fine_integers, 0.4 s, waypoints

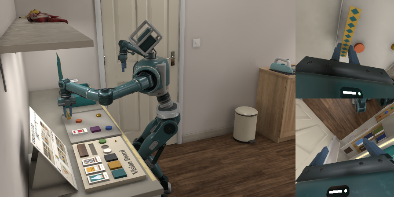R 280 -360 204, 0 0 -100, 0 100 0, 110. L 551 334 61, 0 1 -100, -89 -45 -1, 23. Base. Camera -96 2038 767, 7 -94 -33, -100 -7 -2
28040,-35995,20353,-10,31415,9,11000,55063,33350,6109,-26719,16394,15,2303,0,0,0

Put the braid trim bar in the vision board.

28014,-35967,20376,-10,31412,1,11000,46609,46108,6918,-26664,16516,113,1318,-8,14,1
